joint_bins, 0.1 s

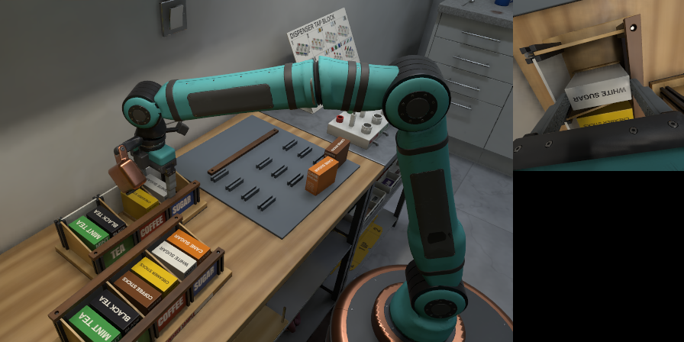R joints -32 16 88 0 75 -61, 702 401 96, 0 0 -100, -100 -5 0, 94. Camera 20 881 780, 48 -62 -62, -77 -64 5

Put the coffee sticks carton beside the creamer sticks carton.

128 126 126 128 132 128 245
